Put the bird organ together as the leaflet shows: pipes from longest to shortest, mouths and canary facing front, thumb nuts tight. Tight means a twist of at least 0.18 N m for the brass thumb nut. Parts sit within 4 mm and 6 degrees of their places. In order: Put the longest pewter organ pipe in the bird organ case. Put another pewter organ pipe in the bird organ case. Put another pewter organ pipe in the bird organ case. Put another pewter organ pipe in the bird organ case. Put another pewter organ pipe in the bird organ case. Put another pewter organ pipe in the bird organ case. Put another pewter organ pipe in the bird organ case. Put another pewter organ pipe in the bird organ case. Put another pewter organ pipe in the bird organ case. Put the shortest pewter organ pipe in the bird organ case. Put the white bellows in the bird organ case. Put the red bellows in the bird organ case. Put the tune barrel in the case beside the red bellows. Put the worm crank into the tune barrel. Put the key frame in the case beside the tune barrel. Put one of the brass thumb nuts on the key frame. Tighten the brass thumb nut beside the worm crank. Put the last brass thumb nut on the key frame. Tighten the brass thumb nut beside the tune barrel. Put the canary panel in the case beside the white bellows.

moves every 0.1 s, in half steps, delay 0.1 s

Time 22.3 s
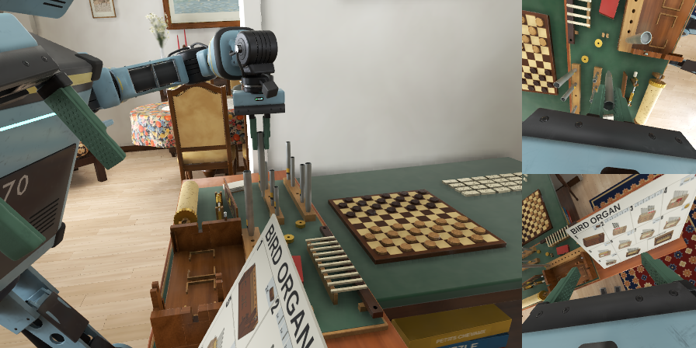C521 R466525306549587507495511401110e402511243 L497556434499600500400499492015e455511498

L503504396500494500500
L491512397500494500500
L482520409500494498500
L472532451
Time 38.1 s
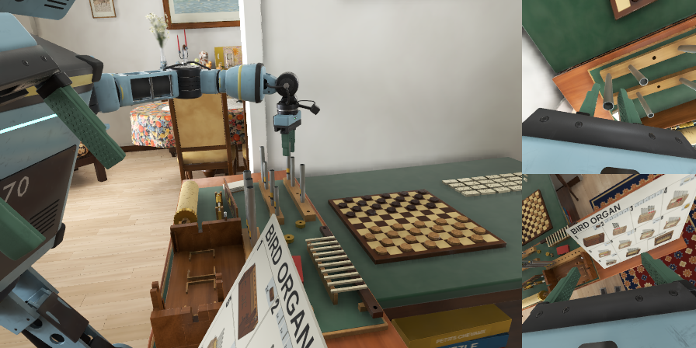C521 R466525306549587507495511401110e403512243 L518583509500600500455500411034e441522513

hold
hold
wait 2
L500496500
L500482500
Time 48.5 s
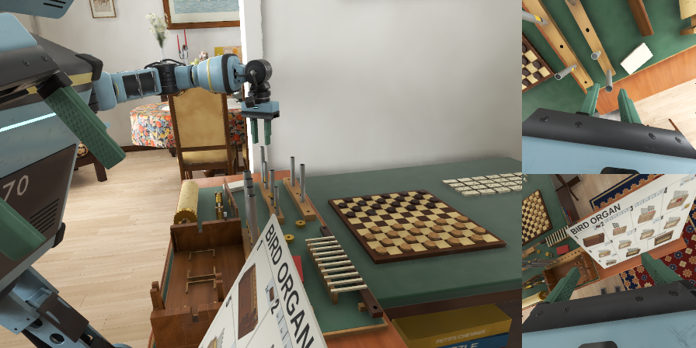C521 R466525306549587507495511401110e402511243 L497573507499600499415500553034e421521525

L500514500
L500528500
L498540500
L500544500
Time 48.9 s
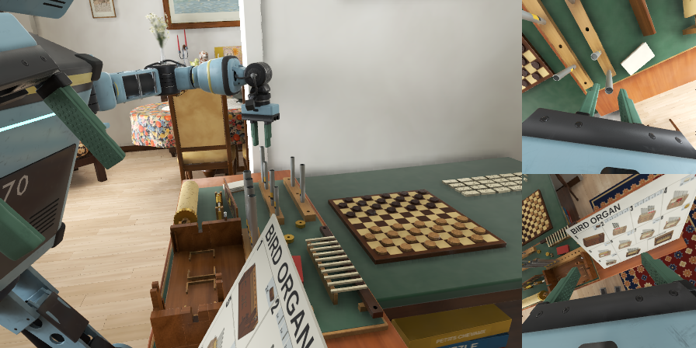C521 R466525306549587507495511401110e402511243 L497574507500600499415500553034e421521525

L500542500
L500532498
L500518498
hold
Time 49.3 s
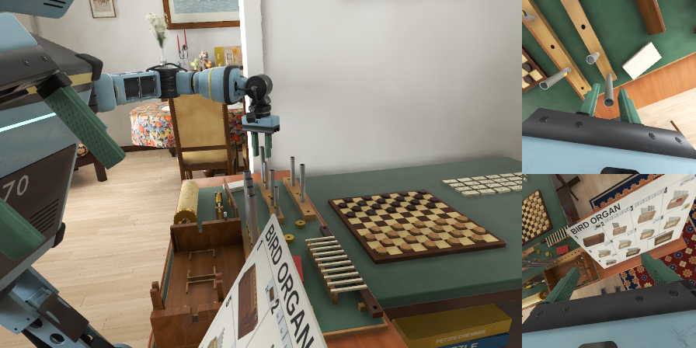C521 R466525306549587507495511401110e402511243 L497584506500600499415500553034e421523525

hold
L500500500500500500466
hold
hold
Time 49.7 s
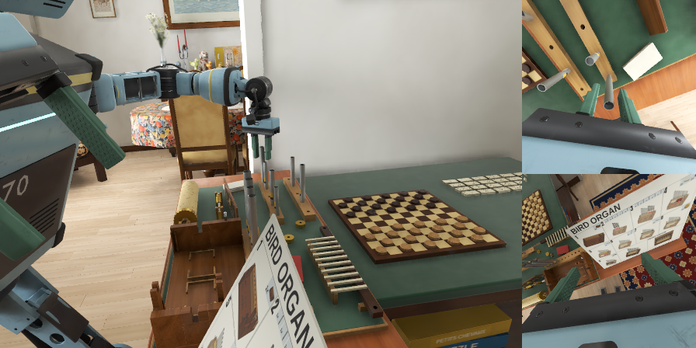C521 R466525306549587507495511401110e402511243 L497585506500600499415500553029e422524525

hold
L500496500
L500484500
L500468502
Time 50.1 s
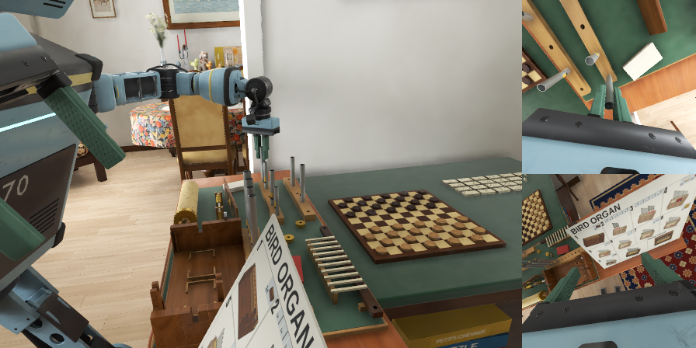C521 R466525306549587507495511401110e402511243 L497585506500600499415500553014e422524525

L500456502
L498450496
L485450471500494500500
L473454443500488500500
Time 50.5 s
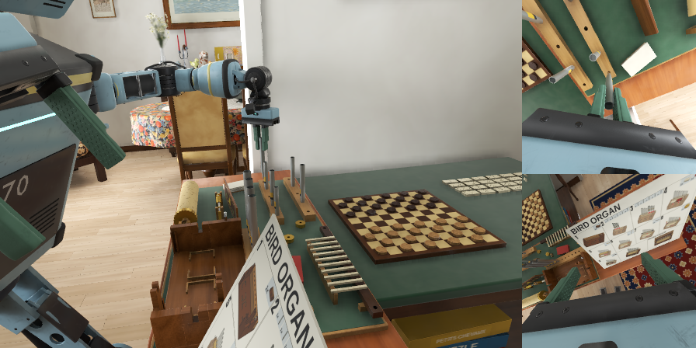C521 R466525306549587507495511401110e402511243 L497576506500600499415501553014e421522525

L470468418500486502500
L477482405500484502500
L493490400500484500500e533490486
L507492396500484500500e549488476
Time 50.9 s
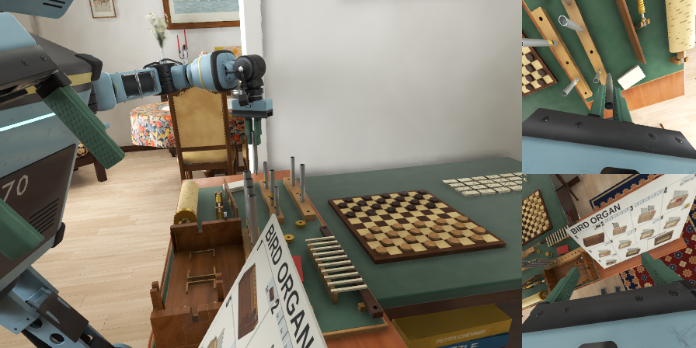C521 R465525306549587507495511401110e402511243 L491569493500600499411500545014e422521525

L513492395498482500500e562490467
L515492395498482500500
L517490397500484500500
L517490397500484500500
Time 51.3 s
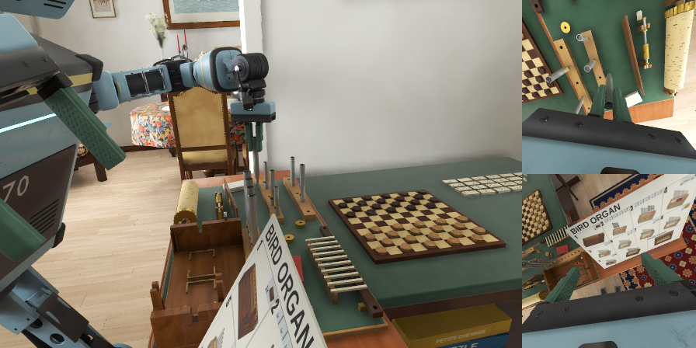C521 R466525306549587507495511401110e402511243 L493567467500600499405500531014e434518518

L517492397500484500500
L517492397500484500500e565488437
L517492397500482500500e559488437
L517490399498482500500e555488433
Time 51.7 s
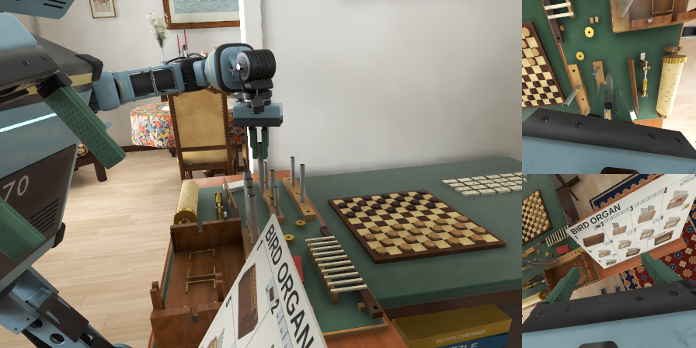C521 R466525306549587507495511401110e402511243 L496565444499600500402499520014e449517506

L515492399498484500500
L517490397500484498500
L515492397500484498500
L513494397500484500500
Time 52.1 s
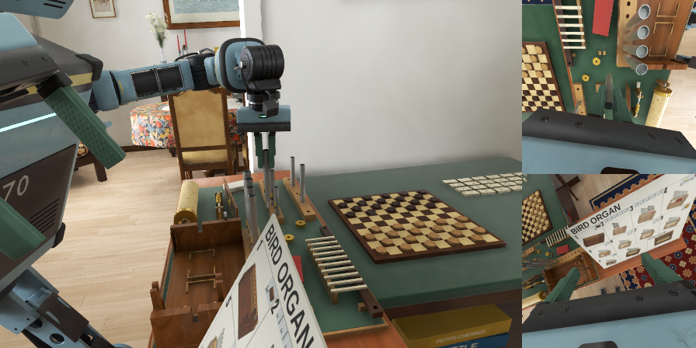C521 R466525307549587507495511401110e402511243 L500563422499600500400499506014e461515489

L507498396500484500500
L499502396500484500500
L487508399498482498500e520492421
L478518409498484498500
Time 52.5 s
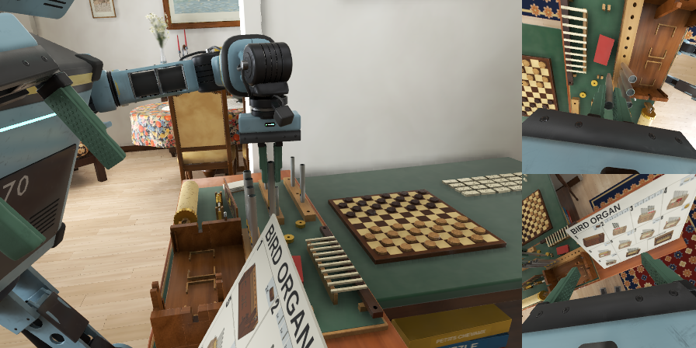C521 R466525306549587507495511401110e402511243 L501562399499600500400499494014e469514469

L472530451500490500500
L468540492
L471536513
L477526515
